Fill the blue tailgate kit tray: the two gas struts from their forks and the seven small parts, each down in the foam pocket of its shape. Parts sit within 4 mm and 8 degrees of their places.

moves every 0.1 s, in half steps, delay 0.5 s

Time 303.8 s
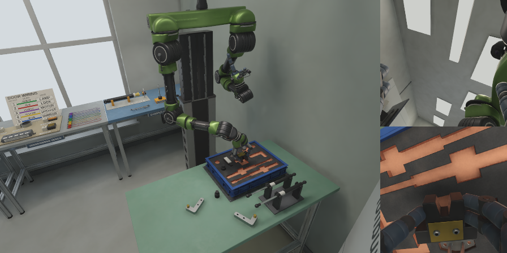C531 R565702491515599499405514471042t500471644i512530646m488530646e466646530 L555574535477415452461463584126t500575645i512426647m488426647e551620629

R498502501
hold
hold
hold
hold
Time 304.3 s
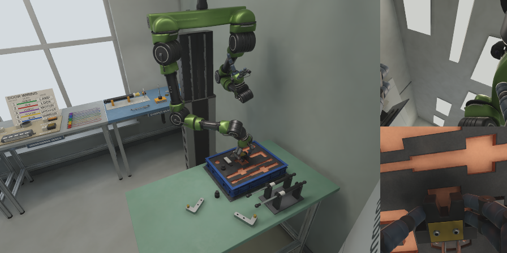C531 R567705494501600499409501459042t500471644i512530646m488530646e473646526 L555574535477415452461463584126t500575645i512426647m488426647e551620629

hold
R497498499
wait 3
R499506498505500504500
R499514498508500507500
R499518498508500507500
R499518498507500505500
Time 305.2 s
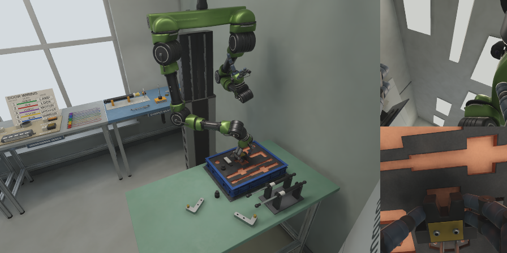C531 R567705494501600500409501458042t500471644i512530646m488530646e473646526 L555574535477415452461463584126t500575645i512426647m488426647e551620629

R500516500
R500514500
R500512500
R498514501t500517496i500484496m500483496
Rt500506499i500494499m500494499
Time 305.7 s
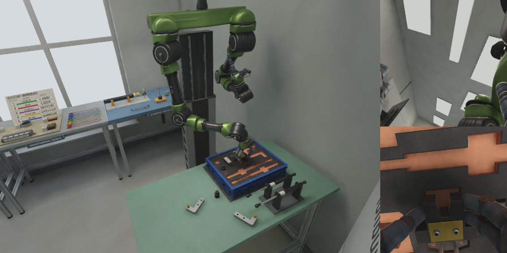C531 R567709494497600504409499458042t500471644i512530646m488530646e476645524 L555574535477415452461463584126t500575645i512426647m488426647e551620629

Rt500499500i500501500m500501500
Rt500499499i500503500m500503500
Rt500498499i500504500m500504500
Rt500497500i500505500m500504500
hold
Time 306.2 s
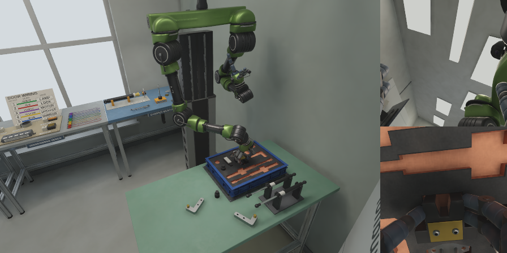C531 R567712494496600505409499458043t500470645i512530646m488530646e477645524 L555574535477415452461463584126t500575645i512426647m488426647e551620629

Ri500505501
hold
Ri500504501m500501500
hold
hold
R498484501i500504501
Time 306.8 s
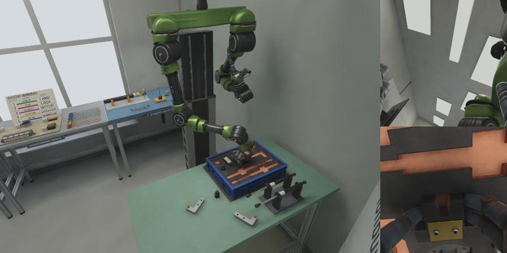C531 R567712494497600505409499458052t500465645i512534646m488535646e477645524 L555574535477415452461463584126t500575645i512426647m488426647e551620629

R497466499499500498500
R497460499492498493500t500499500i500501500
R495466499484494488500t500503501i500496500m500496500
R491476496476492482500t500504501i500489500m500495500
R486482492470492476500i500495500
R479488484467492475500t500504500i500494499m500495500
R475490480467492475500m500498500
R469488474466492476500t500511497i500491498m500492498
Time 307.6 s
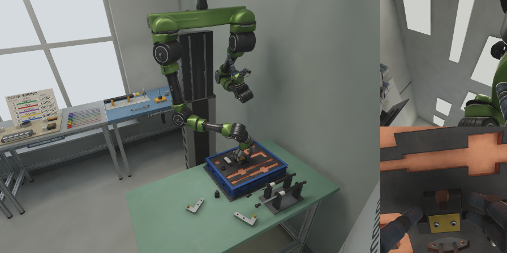C531 R567706494499600502409500458054t500465645i512538647m488535646e474646525 L555574535477415452461463584126t500575645i512426647m488426647e551620629

R464488470464492477500t500503500i500498500m500498500
R457486465462492478500t500509498i500493499m500492499
R452484461461492481500t500496501i500502501m500501501
R443484457461492483500
R436484449460494486500
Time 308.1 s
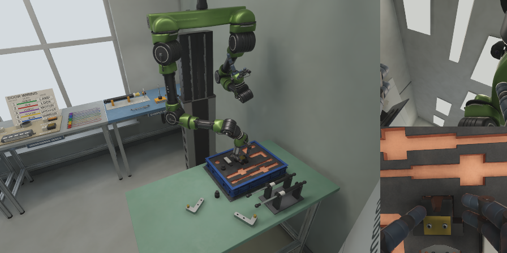C531 R563703489519595477413506450039t500472645i512528646m488528646e460646533 L555574535477415452461463584126t500575645i512426647m488426647e551620629

R423486438462494490500t500497501
R414488427465494495500
R407494422472494500500
R408502419480494505500
R408512419489494509500
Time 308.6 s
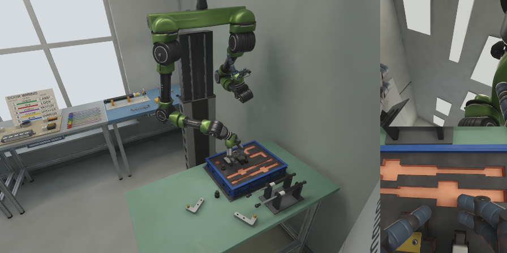C531 R553699481534582454417503444035t500474645i512526646m488526646e445644543 L555574535477415452461463584126t500575645i512426647m488426647e551620629

R411520420498492513500
R417536423507490517500
R426552431515488519500
R453564451520488519500
R480566470521488516500
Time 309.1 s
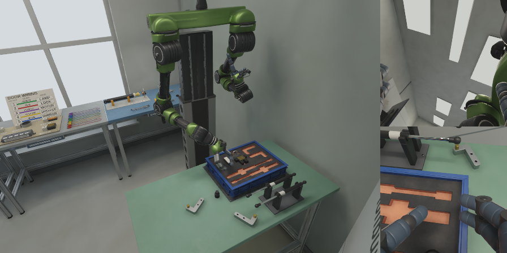C531 R533697463539569439420492440038t500471646i512527647m488527647e448641555 L555574535477415452461463584126t500575645i512426647m488426647e551620629

R502554487517490513500
R507536496512492509500
R507518501
R504508502504498502500
R501502502
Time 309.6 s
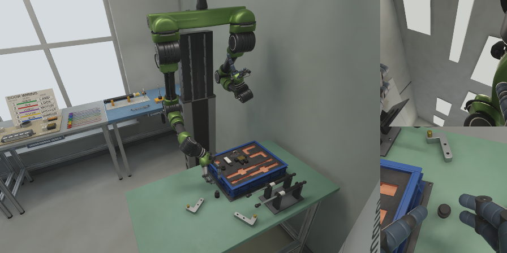C531 R517709448535579450428489432038t500471646i512527647m488527647e460645545 L555574535477415452461463584126t500575645i512426647m488426647e551620629

hold
hold
R501500497504496502500
R502502496509492508500
R503502494517488513500
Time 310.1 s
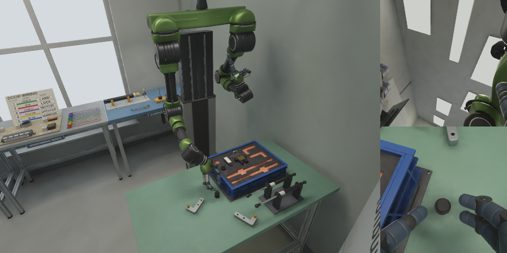C531 R518715448534583456431490428038t500471646i512527647m488527647e462646540 L555574535477415452461463584126t500575645i512426647m488426647e551620629

R505502493524486518500
R504500491529482523500
R504500491530480524500
R505502493530482524500
R505508493525484520500
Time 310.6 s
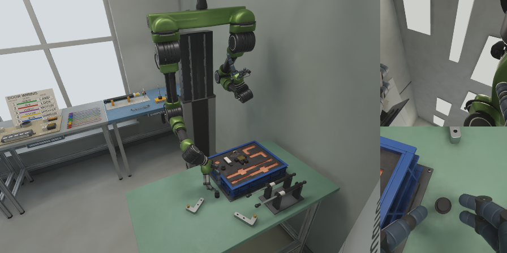C531 R519715448532587462435491425038t500471646i512527647m488527647e463646536 L555574535477415452461463584126t500575645i512426647m488426647e551620629

R504518495518490515500
R505526497510494510500t500505500i500496500m500496500
R505532497t500512500i500488500m500488500
R503532498t500512500i500488500
R502522499t500512500i500488500m500488500
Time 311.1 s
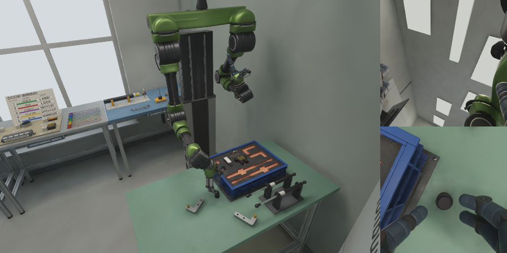C531 R519716446519597486447498415038t500471646i512527647m488527647e469646519 L555574535477415452461463584126t500575645i512426647m488426647e551620629

R501510502500500500500t500504499i500497499m500497499
Rt500501500i500497500m500499500
Rt500503499i500498499m500497499
Rt500507498i500495499m500494499
Rt500510496i500493497m500492497
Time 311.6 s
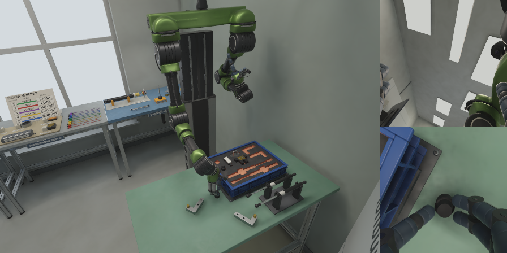C531 R520723446515598491449500414014t500484646i512515647m488516647e472644513 L555574535477415452461463584126t500575645i512426647m488426647e551620629

Rm500491497
Rt500508497
Rt500506498i500495498
Rt500505499i500496499m500492498
hold
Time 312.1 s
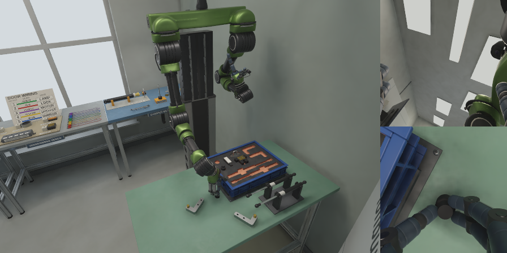C531 R520723446515598491449500414011t500486645i512513646m488516647e472644512 L555574535477415452461463584126t500575645i512426647m488426647e551620629

hold
Rt500506498m500492497
R498492501t500508497i500494498m500491497
R497474499m500491496
R491450508500506500500
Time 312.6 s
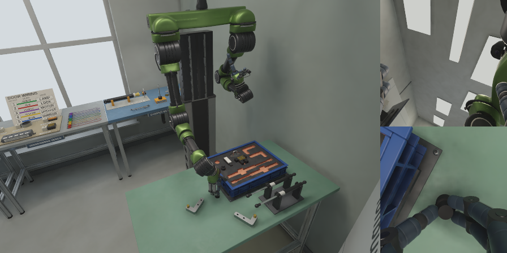C531 R520723446515598491449500414012t500486645i512513646m488516647e472644512 L555574535477415452461463584126t500575645i512426647m488426647e551620629

R482430524498512501500t500506497i500495498
R478420550498518501500t500505498i500496499m500493497
R485420575499520503500t500506498m500492497
R494424595501522502500t500507498i500495498m500491497
R502432605501520502500i500494498
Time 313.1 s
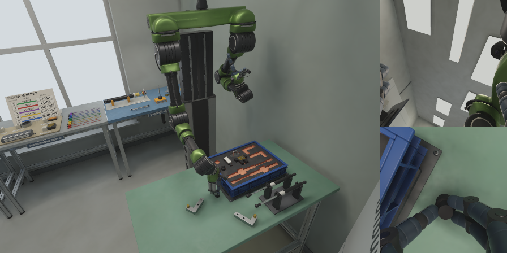C531 R520719446515598491448500415011t500486645i512513646m488516647e471645514 L555574535477415452461463584126t500575645i512426647m488426647e551620629

R511442611500520500500t500508497
R519456614500520500500
R525474617502520499500
R530492617503518498500
R529508608502518496500
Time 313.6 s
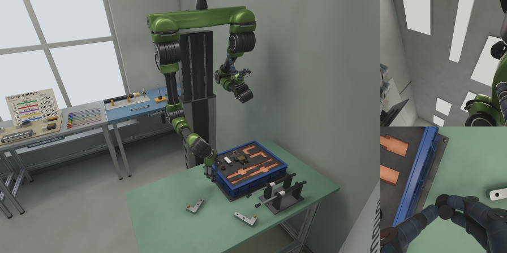C531 R517701462512599488436498424011t500486645i512513646m488516647e463646534 L555574535477415452461463584126t500575645i512426647m488426647e551620629

R529522592502518496500
R524528567501518495500
R517530541500514496500
R508524523499510498500
R503514510t500506498i500495498
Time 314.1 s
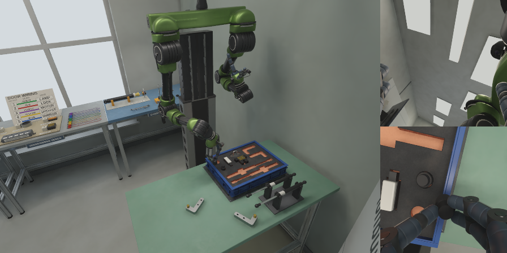C531 R523696488509599487425498434011t500486645i512513646m488516647e448643550 L555574535477415452461463584126t500575645i512426647m488426647e551620629

Rt500504499i500496499m500492497
hold
hold
hold
hold
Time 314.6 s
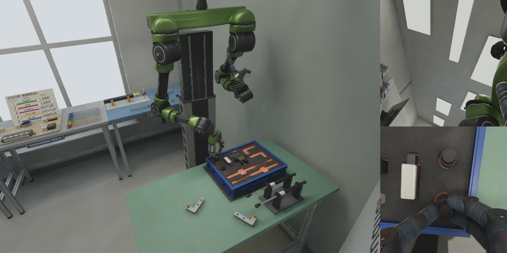C531 R526701498509598486418499442011t500486645i512513646m488516647e440641551 L555574535477415452461463584126t500575645i512426647m488426647e551620629

R502502499
R503502498
hold
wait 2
R498510501
R497522502
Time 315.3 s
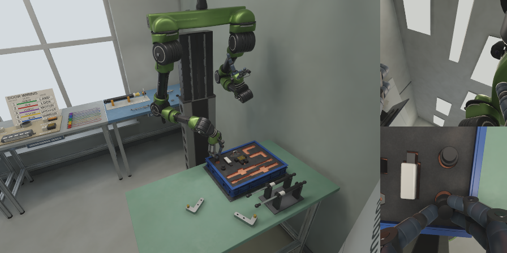C531 R526702498510598486418500442012t500485645i512513647m488515647e440641550 L555574535477415452461463584126t500575645i512426647m488426647e551620629

R499526503
R500522500
R500516500
R500514500t500504499i500497499m500494498
R500510500t500501499i500499499m500498499
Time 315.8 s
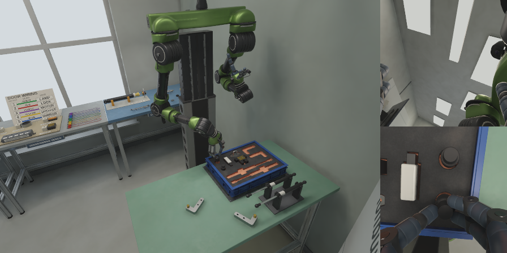C531 R526704498510598486418500442012t500485645i512513647m488515647e440641550 L555574535477415452461463584126t500575645i512426647m488426647e551620629

Rt500499500i500501500m500501500
Rt500498500i500502500m500502500
Rt500497500i500504500m500504500
Rt500496500i500505500m500505500
Rt500493500i500507500m500506500
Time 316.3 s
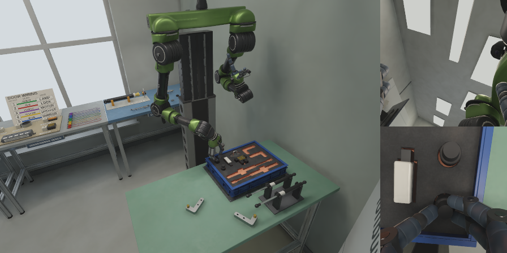C531 R526708498510598486418500442012t500485646i512513647m488515647e440641550 L555574535477415452461463584126t500575645i512426647m488426647e551620629

hold
hold
Rt500499500m500501499
Rm500500499
hold
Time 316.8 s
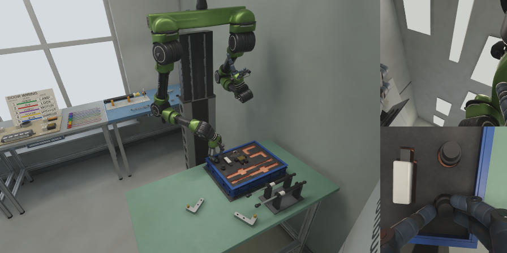C531 R526708498510598486418500442022t500480646i512519647m488520647e440641550 L555574535477415452461463584126t500575645i512426647m488426647e551620629

hold
R500482500
R500464500499502498500t500496500i500504500m500504500
R498460497491504492500
R496468493480508486500
R492476486473510481500
R485482478468512479500
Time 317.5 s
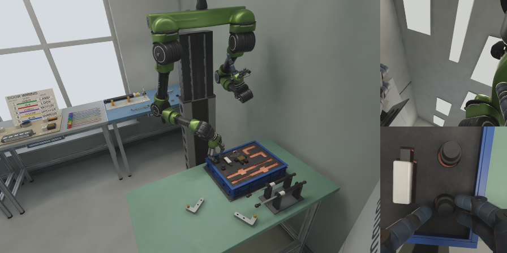C531 R526707498510598486418500442029t500477646i512522647m488523646e440641550 L555574535477415452461463584126t500575645i512426647m488426647e551620629

R482484469465516479500
R480486461463518480500
R475490452464520481500
R471494445466522485500
R468500435467526487500
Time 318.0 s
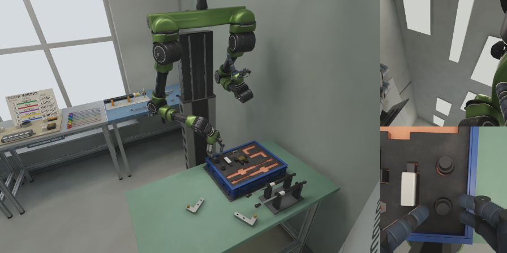C531 R525700496519594471415500447036t500473646i512526647m488526646e433637555 L555574535477415452461463584126t500575645i512426647m488426647e551620629

R467504429470530487500
R462510421475534489500
R458514411483538491500
R458520402491540492500
R456526398501542493500
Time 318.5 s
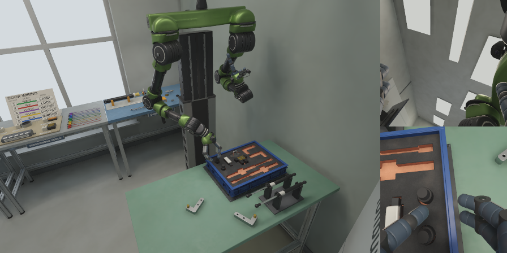C531 R519698482523577441407500464036t500473646i512526647m488526646e427632563 L555574535477415452461463584126t500575645i512426647m488426647e551620629

R453532398509540492500
R452534400518538492500
R454536407525534491500
R455536413529532490500
R454536420532528491500
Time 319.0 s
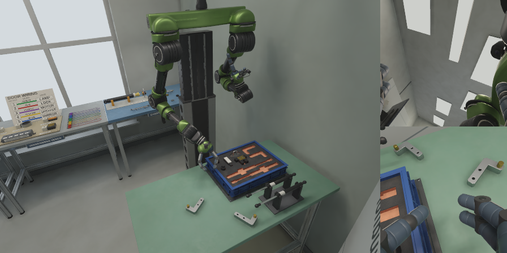C531 R510701463510570429401505490036t500473646i512526647m488526646e438635566 L555574535477415452461463584126t500575645i512426647m488426647e551620629

R457534428532524491500
R464528440528520493500
R472524454524516493500
R479518468519512496500
R485512481512508498500
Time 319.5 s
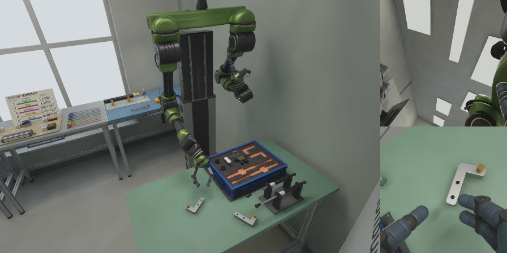C531 R499709442499582443402511518036t500473646i512526647m488526646e456642556 L555574535477415452461463584126t500575645i512426647m488426647e551620629

R492504491
hold
R500500500
hold
hold
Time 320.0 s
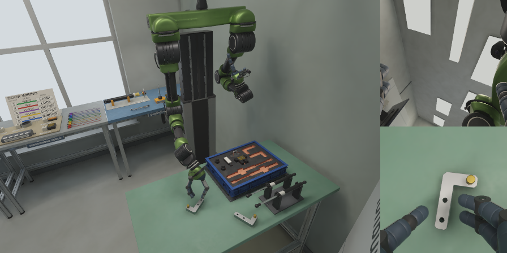C531 R493715432497591459406511532036t500473646i512526647m488526646e462645543 L555574535477415452461463584126t500575645i512426647m488426647e551620629

R501502497506502499500
R501504495512506498500
R501508490522512494500
R503514489531516494500
R504516486537518493500
R504516486537518493500
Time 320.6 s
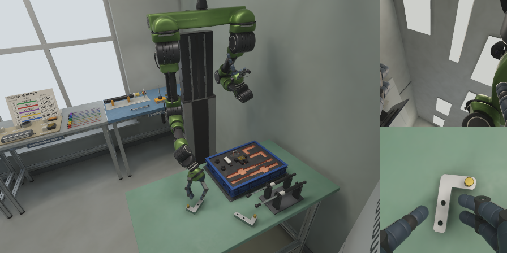C531 R493716432497592461406511533036t500473646i512526647m488526646e462646542 L555574535477415452461463584126t500575645i512426647m488426647e551620629

R502514487535518494500
R500516488532516496500
R500522491523512496500
R497528495513506499500t500505500i500496500m500496500
R496532498506502499500t500512500i500488500m500488500
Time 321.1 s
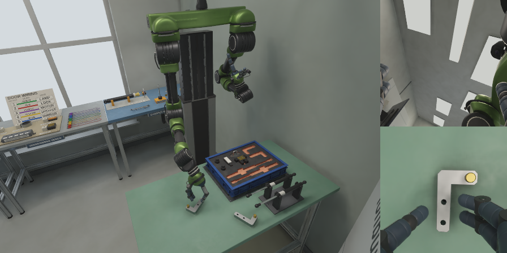C531 R493719430499599486412506547036t500473646i512526647m488526646e465646530 L555574535477415452461463584126t500575645i512426647m488426647e551620629

R497532499t500512500i500488500
R500522500t500503499i500498499m500498499
Rt500509497i500493498m500494498
Rt500516493i500487495m500489496
Rt500521491i500483494m500484495
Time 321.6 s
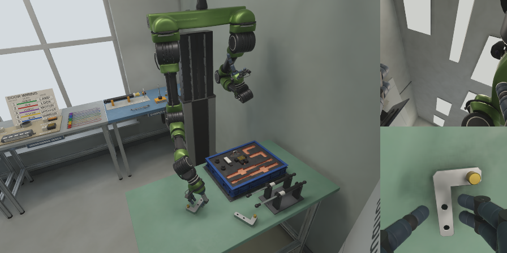C531 R493724428500600500415500553028t500477646i512522647m488523646e466646520 L555574535477415452461463584126t500575645i512426647m488426647e551620629

hold
hold
Rm500485494
hold
R499498503
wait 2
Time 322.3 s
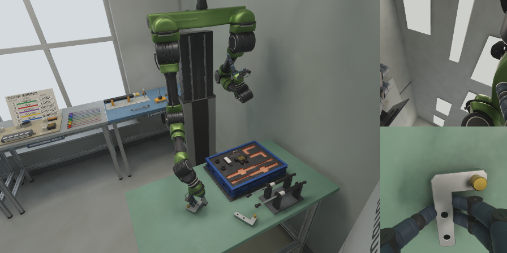C531 R493727428500600500415500553016t500484645i512517646m488517646e466646519 L555574535477415452461463584126t500575645i512426647m488426647e551620629

hold
R500482500500498500500
R501466502500494500500
R507454505501482502500
R516452512499470503500
R529454518500460504500
R540456526502456503500
R548458532503456501500
R556458537503456501500
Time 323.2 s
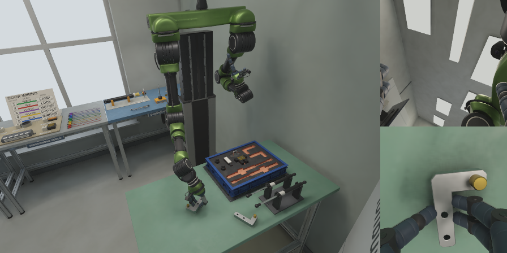C531 R493724428500600500414500551016t500484645i512517646m488517646e466646520 L555574535477415452461463584126t500575645i512426647m488426647e551620629

R561460543503454501500
R567460545502454499500
R569462548502454499500
R572462549502454499500
R574464552503454501500
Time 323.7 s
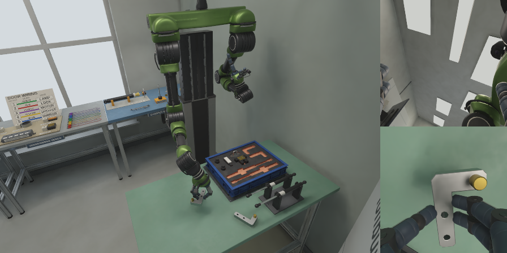C531 R501714433498600500402498522016t500484645i512517646m488517646e467646521 L555574535477415452461463584126t500575645i512426647m488426647e551620629

R575466554504456500500
R576468556503456498500i500483493
R578470557502456499500
R578474559502454499500
R579478561502454499500
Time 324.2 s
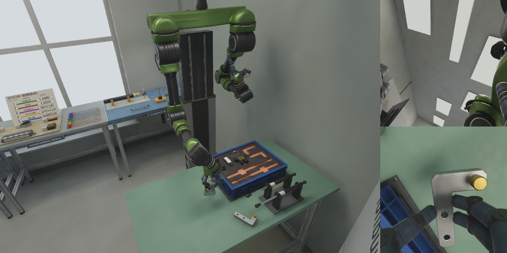C531 R517705444497600500401497485016t500484645i512517646m488517646e469646521 L555574535477415452461463584126t500575645i512426647m488426647e551620629

R578484564502454499500
R578486564502456499500
R577490567502456499500
R576492569502454499500
R576492569502454499500
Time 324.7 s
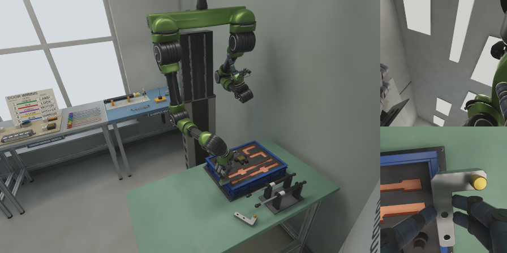C531 R535699457497600501413498451016t500484645i512517646m488517646e473645519 L555574535477415452461463584126t500575645i512426647m488426647e551620629

R575494570502454499500
R575496570503456498500
R573498571502456499500
R570500571502456499500
R568500572502454499500
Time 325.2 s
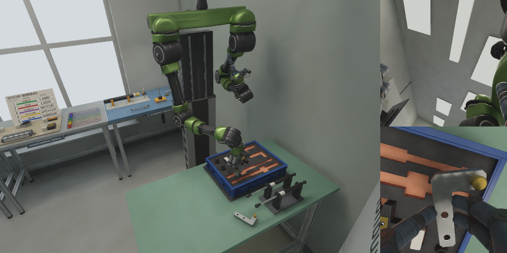C531 R554696474497600500439498421016t500484645i512517646m488517646e481644516 L555574535477415452461463584126t500575645i512426647m488426647e551620629

R566502571501454497500
R563504570501454497500
R558508566501456497500
R555510563501456497500
R550514559501454497500
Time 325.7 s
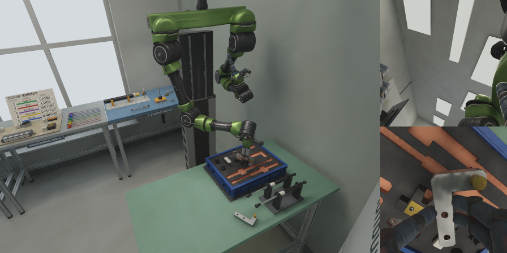C531 R570696488497600500467499406016t500484645i512517646m488517646e493641515 L555574535477415452461463584126t500575645i512426647m488426647e551620629

R545518555501454497500
R536522546499456498500
R526524538499460498500
R517522525499464498500
R508518514501472497500
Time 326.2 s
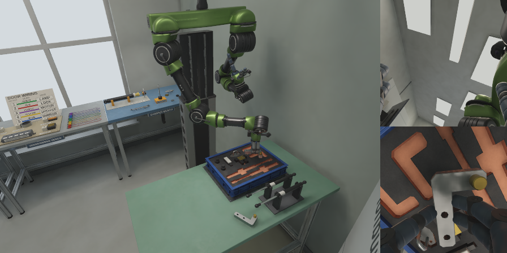C531 R584699503498600499503499400016t500484645i512517646m488517646e506636516 L555574535477415452461463584126t500575645i512426647m488426647e551620629

R501514506500480500500
R499508503500488500500
hold
R498500501
hold
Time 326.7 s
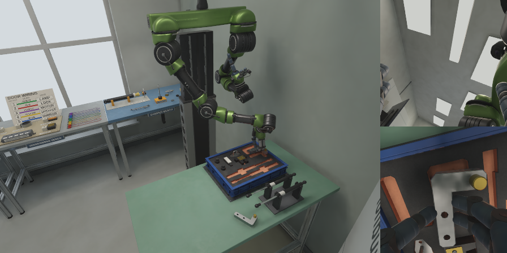C531 R592705512499600499537499407016t500484645i512517646m488517646e516630517 L556574535477415452461463584126t500575645i512426647m488426647e551620629

hold
hold
hold
hold
hold
R496498500
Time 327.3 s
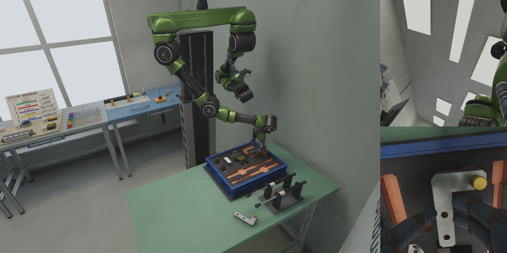C531 R592706513499600499542499409016t500484645i512517646m488517646e518629517 L555574535477415452461463584126t500575645i512426647m488426647e551620629

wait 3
R497508499501498497500
R497520499501498495500t500518492
R497524499
R497520499
R498514501
R498512501t500514495i500487495m500488496
R498508501t500505499i500495499m500496499
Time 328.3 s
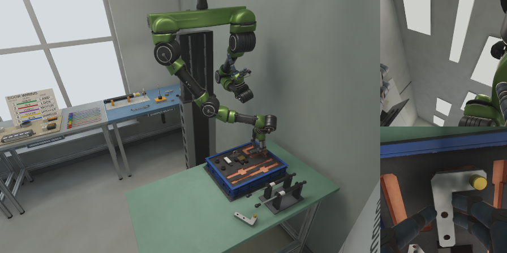C531 R591707513500600499542499409016t500484645i512517646m488517646e517629517 L555574535477415452461463584126t500575645i512426647m488426647e551620629

Rt500499500i500501500m500501500
Rt500498500i500502500m500502500
Rt500497500i500503500m500503500
Rt500496500i500503500m500503500
hold
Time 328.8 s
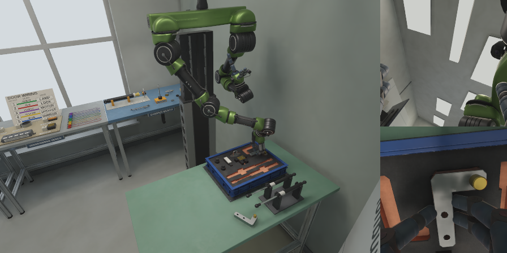C531 R591712513502600499542499409016t500484645i512517646m488517646e518628517 L555574535477415452461463584126t500575645i512426647m488426647e551620629

Rt500497500m500501500
Rt500498500
Rt500498500
hold
hold
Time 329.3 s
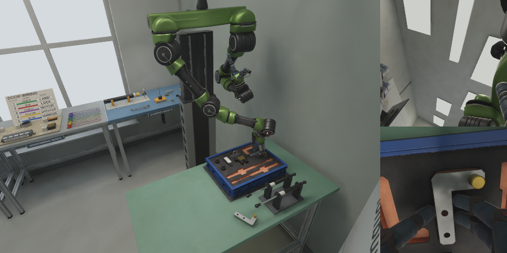C531 R591712513502600499542499409024t500480645i512521647m488522646e519628517 L555574535477415452461463584126t500575645i512426647m488426647e551620629

R497482502499500498500i500501499
R496468500496500498500t500495500i500506499m500504500
R497462499487498489500i500505500
R495466496477498481500t500496501m500504500
R497470490472498475500
R499470482470498471500
R502474471467498470500m500501500
